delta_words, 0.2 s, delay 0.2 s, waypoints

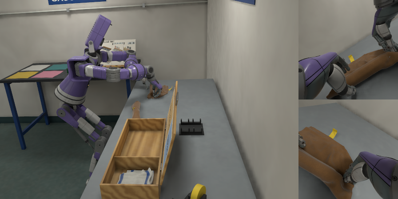R -5 749 1991, -30 94 14, 95 30 3, 0, tips 13 42 126, 22 49 125, 4 50 127, -12 47 122. L -32 733 2158, 36 93 -5, -93 36 0, 50, tips 15 -14 125, 21 -79 125, 4 -80 126, -13 -80 121. Base. Camera 1628, -2 37 93, 100 6 0

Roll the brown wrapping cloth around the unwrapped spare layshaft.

R away 1 open 1t506536482i497479490m501487492r500500500 L right 3 down 7 near 1 tipleft 1 open 1t500500500i500500500m500500500r500500500 B500500500
